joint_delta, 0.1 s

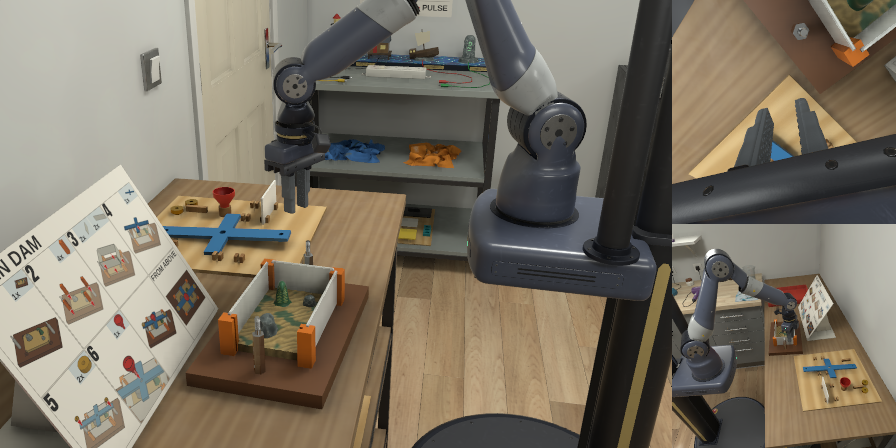R joints -19 37 89 0 54 44, 488 150 1002, 0 0 -100, 43 90 0, 25. Torso joints 585. Base. Camera 161 1254 1492, 20 -89 -42, -97 -22 1

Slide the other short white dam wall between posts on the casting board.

R584521463500516566504 B500500500
